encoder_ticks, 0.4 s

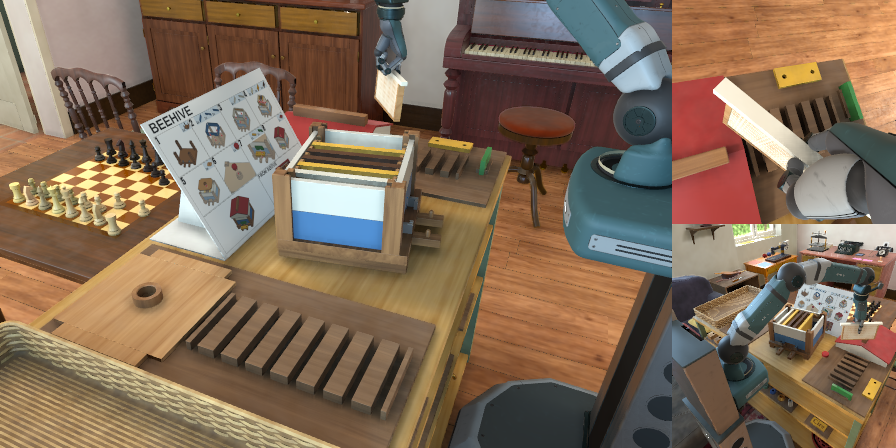R joints 24 41 65 74 123, 647 -243 251, 51 32 -80, -67 -43 -60, 0, tips 24 76 97, 23 121 117, 5 40 64. Torso joints 634. Base. Camera 192 964 611, 35 -77 -53, -91 -42 0
2325,2517,2786,2885,3447,0,24,76,97,23,121,117,5,40,64,634,0,0,2048

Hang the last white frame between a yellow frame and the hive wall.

2320,2489,2826,2875,3251,0,25,79,94,22,116,119,5,40,63,634,0,0,2048
